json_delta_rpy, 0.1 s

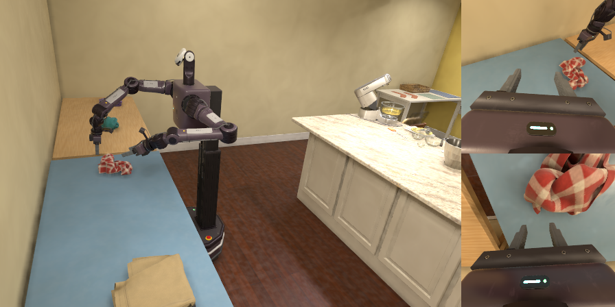R 623 -128 902, 7 0 -100, 0 100 0, 46. L 470 309 1082, 74 -50 -44, -56 -83 1, 70. Base. Camera 615 1943 1846, -38 -82 -42, -92 38 8

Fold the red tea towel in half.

{"right": {"position": {"x": -0.7, "y": 0.2, "z": -3.4}}, "left": {"position": {"x": 3.4, "y": -14.5, "z": -7.8}, "rotation": {"roll": 1.1, "pitch": 3.6, "yaw": 1.2}, "grip": 0.45}}
